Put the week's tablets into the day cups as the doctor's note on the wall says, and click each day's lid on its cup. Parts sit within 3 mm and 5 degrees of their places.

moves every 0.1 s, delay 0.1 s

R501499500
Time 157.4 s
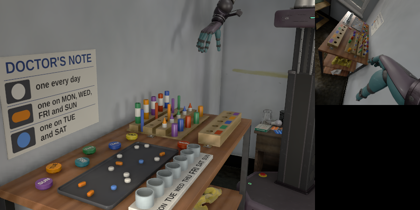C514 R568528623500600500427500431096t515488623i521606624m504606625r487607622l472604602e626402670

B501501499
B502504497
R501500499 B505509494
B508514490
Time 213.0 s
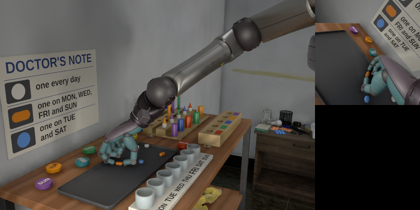C514 R474595443500600500401500515010t517529607i517565608m507543574r490540566l478539559e569508488

Rt501502500i501495500
Rt500499499i500499499
Rt500502498i500498499m500500499r500500498l501500499
Rm500500497r500500497l501500497
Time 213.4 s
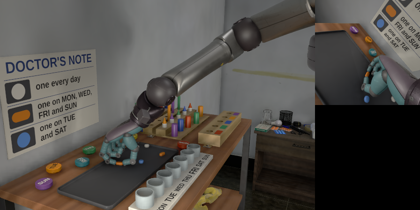C514 R474595443500600500401500515008t517529607i518561608m507543574r490540566l478539559e569508488

Rt500504499i500497499r500500497
R503496500i500496499m500500497r500500497l501500497
R506491499i501496499m500500497r500500497
R516484497m500500497r500500497l500500498
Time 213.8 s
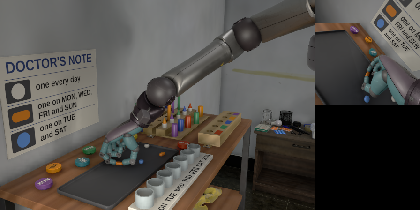C514 R474595443500600500401500515006t517531606i518561607m507544571r490540563l479539556e569508488

R530479494m500500497r500500497l500501498e520491513
R546477491500501500500e531495516
R559478488i500496498m500500497r500501498l500501499e540497518
R566480487500501500500e543499516
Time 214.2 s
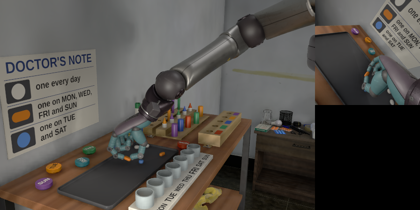C514 R481590442500600500401500515006t517531606i518561608m507544567r490540559l479540554e574505491

R569483486500501500500e545499515
R566487487m500501499r500501499l500501499e543501511
R559494488500501500500e538503508
R546500490e530506504
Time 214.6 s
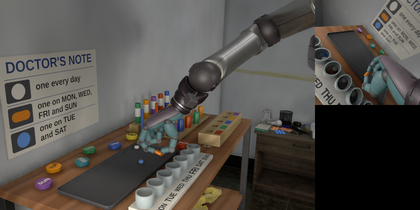C514 R503584438500600500401500516006t518531607i518560607m507544565r490541558l478541553e589505496

R531507493
R517508495
R508506498500500499500
R503503499
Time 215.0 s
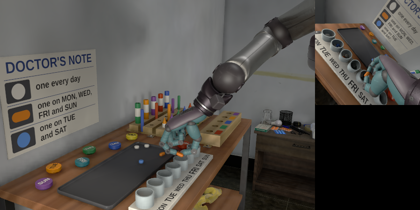C514 R515585435500600500401500517006t518531607i518560607m507545564r490542558l478541552e598508497

hold
hold
hold
R501500500i500497499
R501501500t500501500i500499500
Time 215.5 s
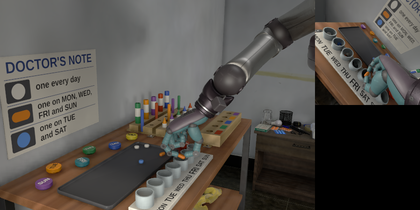C514 R515586435500600500401500517006t518531607i518560607m507545564r490542558l478541552e597508497

R501502500t500499500i500501500
R500501500t500496500i500503500
R497496503500503500500t500495500i500505500
R494492507500506500500t500497500i499505500m500500502r500499502l500499501
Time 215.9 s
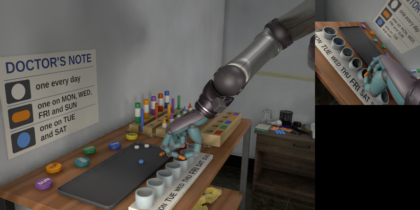C514 R515587435500600500401500517010t518529607i518562608m507545564r490542558l478541552e597508497

R489491514500512501500m500499505e499505498
R485493519500518500500m500500506r500498503l501497503e497512495
R482496522500523500500m500500506r500498503l501499505e494517493
R480498524500525500500m500500505r500498503
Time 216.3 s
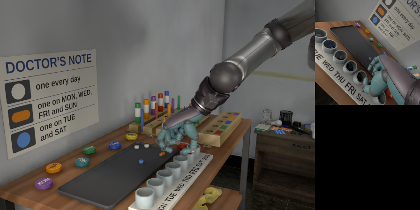C514 R511584440500600500405500531013t518527607i517567608m507544570r490540561l479539555e596510496

R480500524500526500500r500500502e480505494
R480501525501526500500r500500502l500500502e476501495
R480501524501526500500e473497495
R480502524501525500500r500500502e471493495
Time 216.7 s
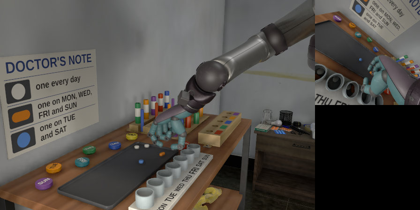C514 R506584447500600500415501553013t518527607i517567608m507544574r490539563l479539558e592512495

R480501524501525501500r500501501e472494494
R480502525501525501500e471493493
R480502525500526500500r500501501e470492492
R480502525500526500500e471494491
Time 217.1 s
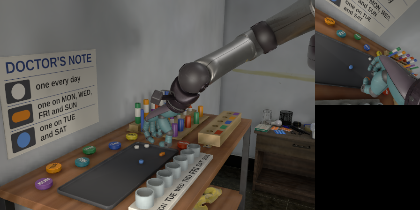C514 R499585455500600500434500575013t518527607i517567608m507544574r491540565l479539559e583510493

R480503524500526500500e469490490
R480504524500526500500e471493489
R481507524501525500500
R481509523501525500500e472500485
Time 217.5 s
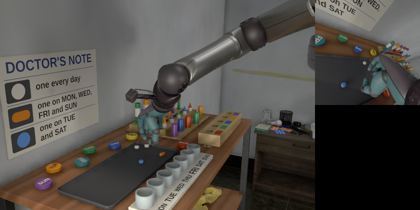C514 R493586463500600500458500591013t518527607i517567608m507544574r491540566l479539559e573508490

R483514521501525500500e471500483
R486517518500525500500e473504482
R490519513500519501500
R494517507500512501500
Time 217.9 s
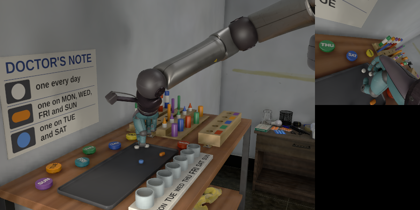C514 R486591471501600500489500599013t518527607i517567608m507544574r491540566l479539559e563509484

R498512503501506500500
R500506501
R501502500500501500500
hold
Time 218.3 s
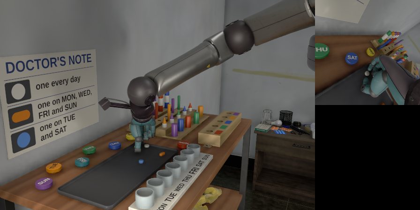C514 R485595472500600500496500600013t518527607i517567608m507544574r491540566l479539559e561510482

hold
Rt500505500i501495501
hold
Ri501495500
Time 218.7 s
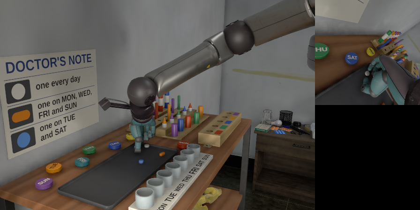C514 R485595472500600500496500600012t518528607i518565608m507544574r491540566l479539559e561510482

Rt500502500i500495500
Ri500495500
Rt500502500i500495500
Rt500500499i500499499
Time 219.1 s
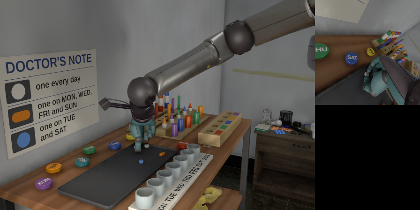C514 R485595472500600500496500600005t518532607i518559608m507544574r491540566l479539559e561510482

Rt500502498i500498498m500500497r500500497l500500498
R501499500l501500497
R503493498500498500500t501504498i501496499m500500497r500500497
R507488496500495500500m500500497r500500497l501501498
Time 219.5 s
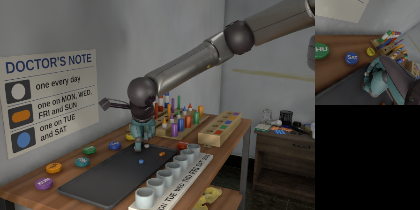C514 R485595472500600500496500600004t518533606i518558607m507544571r491540564l479539557e561510482

R514483490500488500500t500503499m500500497l500500498
R521483486500482500500m500500497r499500497l500500498
R526484482500477500500m500500497l500500498e524485520
R528487480500475500500e526485520
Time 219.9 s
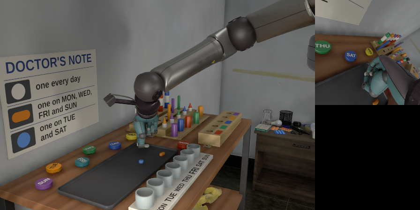C514 R489590469500600500483500599003t518533606i519558608m507544567r490540560l479540554e567505488

R530489479500474500500i500496498m500501498r500501499l500501499e526485518
R530491478500474500500e525484517
R531492478500474500500e524484515
R531492478500474500500r500501499l500501499e523483514
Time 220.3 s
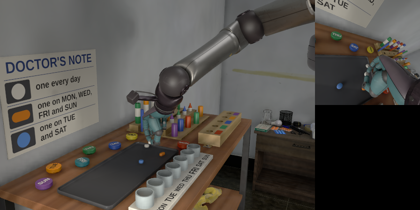C514 R497587463500600500459500591003t518533606i518558608m507545565r490540559l478541553e573502492

R531492478500475500500e523483513
R531492478500475500500
R531494477499474500500
R530495478499474500500
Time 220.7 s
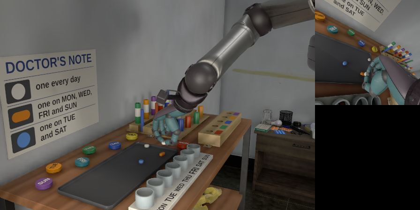C514 R508585455500600501432499573003t518533606i518558608m507545565r490541558l478541552e582495497

R531497478499474499500e518482507
R529499478500476499500e517486507
R524503482500482500500
R517507487500488500500
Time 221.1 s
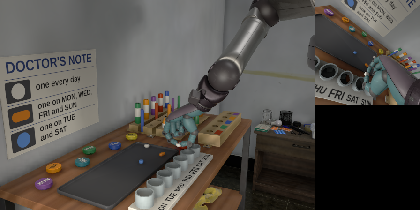C514 R516584449500600500416500554003t518533606i518558608m507545565r490541558l478541552e586490499

R510507493
hold
hold
hold
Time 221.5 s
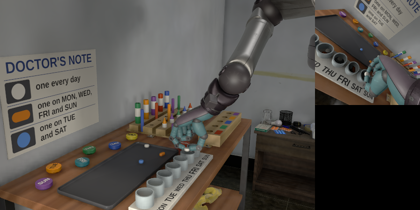C514 R520586445500600501411500545003t518533606i518558608m507545565r490541558l478541552e588490499

hold
R501500500t500501500i500498499
R501502500t501500500i500499500
Rt500498500i500502500
R500500499t500495501i500504500
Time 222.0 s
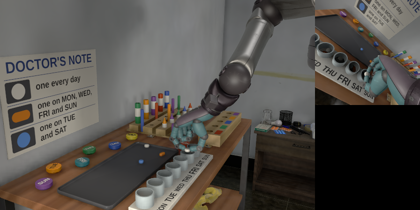C514 R521586445500600500411500545004t518533607i518559608m507545565r490541558l478541552e588491499

R497496499t499495501i499508500m500499502r500500502l500500502
R492492499500499500500t499497500m500499505l500499504
R480491500500497500500m500499507r500498504
R467493500500496500500t500500499r500498504l501498503e480492495
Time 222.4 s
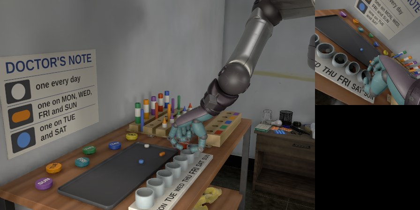C514 R520586445500600500411500545012t517528607i517565608m507544567r490541559l478541554e588490499

R453497501500494500500m499500504l501499503e473494492
R444501500500492501500r500500502l501499503e467495489
R442507500500492501500r500500502l500500502e464499486
R445514500500492501500m500500501e465503485
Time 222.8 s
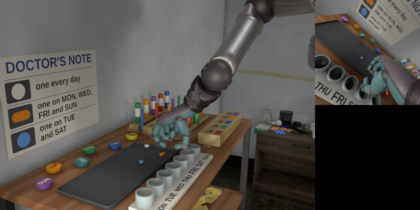C514 R507584446501600500408500539012t517528606i517567608m506544573r490539564l479539558e580487497

R457521500500493500500r500501501e472511486
R470525500500494500500r500501501
R484523500
R492518500500498501500
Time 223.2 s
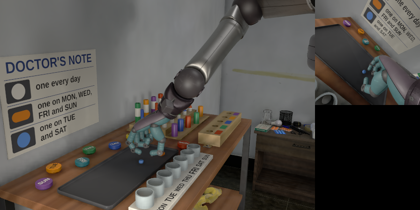C514 R490592446501600500405501531012t517528606i517567608m506543574r490540565l478539559e568490492

R497511500
hold
hold
hold
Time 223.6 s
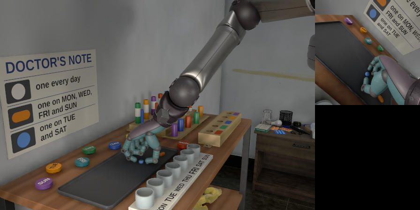C514 R489595446500600500405500530012t517528606i517566608m506543574r490540566l478539559e568493491

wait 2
Rt500505500i500495500
hold
Ri501495500
Ri501495500
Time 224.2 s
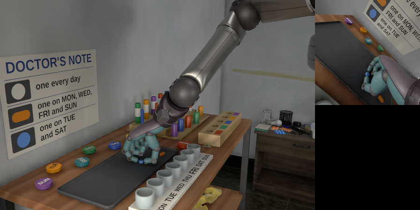C514 R489595446500600500405500530006t517532606i518562608m506543574r490540566l478539559e568493491

Rt500501500i500495500
Rt500502500i500495500
Rt500499500i500499500
Rt500501498i500498498m500500499r500500499l501500499
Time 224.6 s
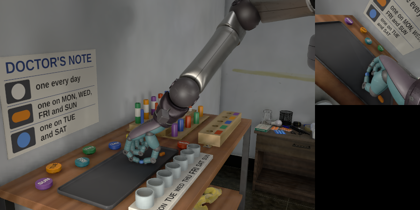C514 R489595446500600500405500530003t517533607i518558608m506543574r490540566l478539559e568493491

Rt501502498i501497498m500500497r500500497l501500497
Rt501504498i501496498
R501496500m500500497r500500497l500500497
R502491500t500502500i500498500m500500497r500500497
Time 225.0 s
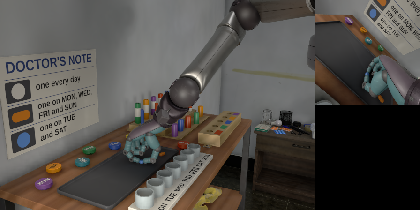C514 R489595446500600500405500530002t518534606i519558607m506543571r490540563l479539557e568493491

R507483500t500501500m500500497l500501498
R515473499r499501499e511481508
R528470499t500502499i501497499e522481513
R543474499e533484517
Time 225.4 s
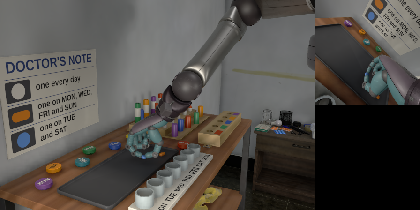C514 R491590446500600500405500530002t518534606i519557608m506544568r490540560l479540555e569489492

R554482499e537489516
R560491499500501500500e541495516
R557496498e539500513
R550501498t500503499i500497498r500501499e536504511
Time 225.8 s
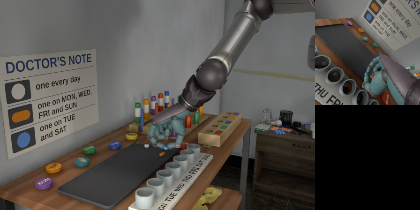C514 R508584446500600501405499530002t518534606i519557608m506543568r490541560l479540554e580485498

R539503498t500504498i500496498m500501499l500500499
R527505498m500501498
R517505499r500501499
Rr500501499
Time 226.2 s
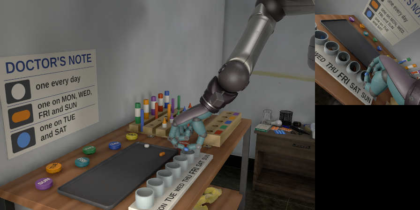C514 R521585445500600500405499531002t518534606i519557608m506544566r490542559l478540554e591487500

hold
hold
hold
R501501499t500502499i500498499
R501502499t500499500i500499500
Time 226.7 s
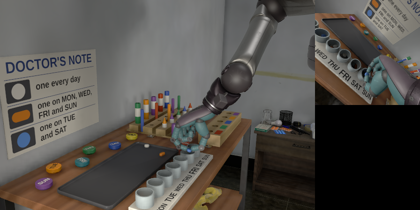C514 R521586445500600500405500531002t518534606i519557608m506544566r490542559l478540554e592487500

Rt500498500i500502500
R500500500t500495501i500505500
R497495503t500492500i499510500m500500502r500500502l500500501
R492491508500501500500t500495500m500499505r500499504l500500502
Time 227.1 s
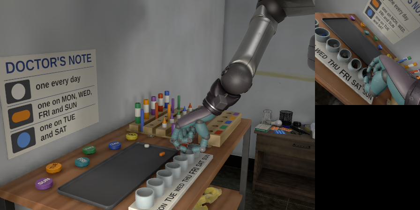C514 R521586445500600500405500531010t518528607i518563608m506544566r490542559l478540554e591487500

R481490520500504500500m500500505r500499504e496485500
R470493531500506500500m500500505r500498503l500500502e494484500
R459498542500508500500r500499503e489488498
R453503548500510500500m500500502r500500502l500500502e485491497
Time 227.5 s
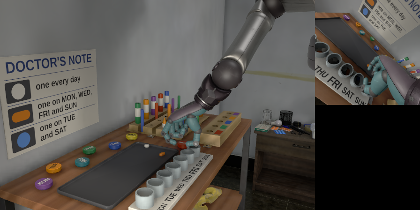C514 R515584452500600500406500535014t518526607i517567608m506544572r490540563l478540556e590484500

R451507551500510500500t499501500r500500502e481497495
R452512550500510500500m500500501e477502493
R459518543500509501500l501500501e479512493
R467523533500508501500e481518493
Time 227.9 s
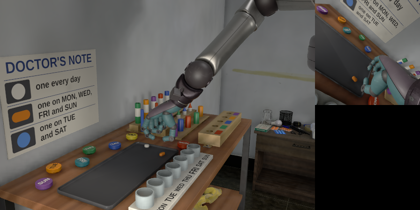C514 R499587468501600500411501545014t517527607i517567608m506544574r490540566l478540558e585482499

R480524521500506501500
R490520512l500499501
R497513504
R499506501
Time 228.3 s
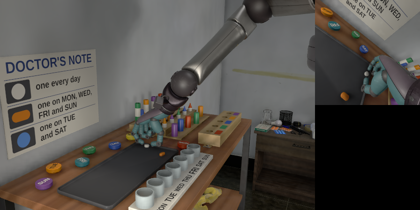C514 R493594476500600500413500550014t517527607i517567608m506544574r490540566l478540559e579487497

hold
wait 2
Rt500505500i500495500
hold
Ri500495500
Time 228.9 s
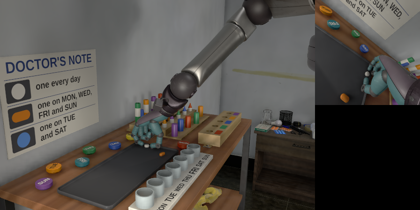C514 R492595476500600500414500550012t517528607i518566608m506544574r490540566l478539559e579488497

Ri501495500
Ri501495500
Rt501502499i501495500
Rt501500499i500499499
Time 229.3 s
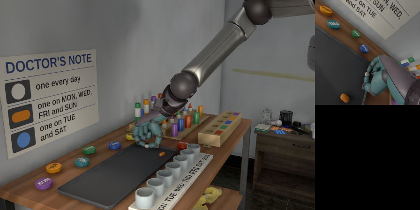C514 R492595476500600500414500550005t517532607i519559608m506544574r490540566l478539559e579488497

Rt501502498i500498498m500500497r500500497l501500498
R502497499
R504491498t500504499i501496499m500500497r500500497l501500497
R512485493m500500497r500500497
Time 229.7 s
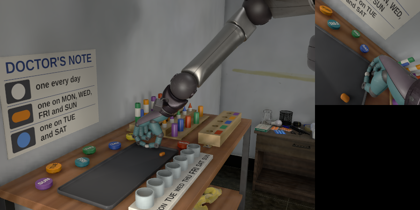C514 R492595476500600500414500550004t518533606i518559607m506544571r490540563l479539557e579488497

R524480486m500500497r500500497l500500498e518488507
R537478479500499500500m500500497r500500497l500500498e526488509
R549478473500498500500m500500497l500501498e532491509
R555481469e534492509
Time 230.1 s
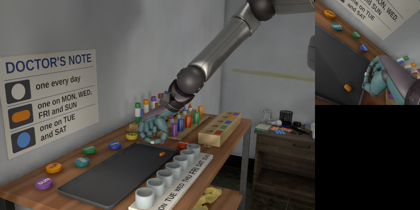C514 R500589471500600500413500550003t518533607i519558608m506544568r490540560l479540554e586484499

R558484467500498500500t500504498i500496498m500500497r500501498l500501498e533495507
R554489468500498500500e531500506
R548493472e526503504
R537499478r500502499e519508502
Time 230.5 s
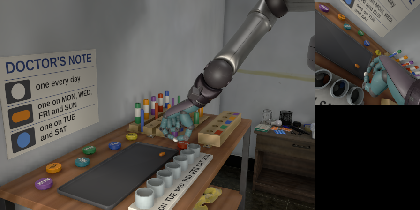C514 R516585462500600500412500548003t518533607i518558608m506544565r490541558l478541552e595483501

R525505485500499499500e512510501
R514507491e506510500
R507505495e501504500
Re500501500
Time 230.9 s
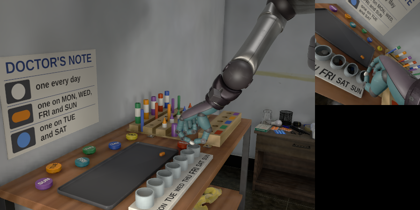C514 R525585456500600500412500547003t518533607i518558608m506544564r490542557l478541552e600486502

hold
hold
hold
R500501500t500502499i500498499
R501502500t500499500i500499500
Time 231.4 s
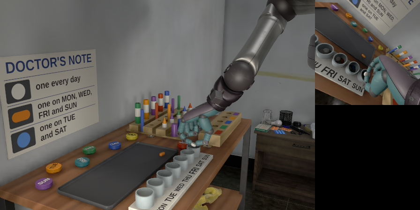C514 R526586456500600500412500547003t518533607i518558608m506544564r490542557l478541552e600486502

Rt500498500i500502500
R500500499t500496500i499505500
R497496500500498500500t499491500i498511500m500500503r500500502l500500502
R494492500500495501500t500493500m500500506
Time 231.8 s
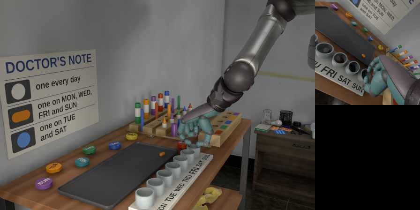C514 R526586456500600500412500547008t518530607i518561608m506544564r490542557l478541552e600487502

R490491501500488501500i499506500m500500506r500497504l500499505
R487492501500482500500t500499500m500500506r500497504l500499503
R485495501500477500500r500498504l500500503e492473499
R484497502500475500500m500500503l500500502
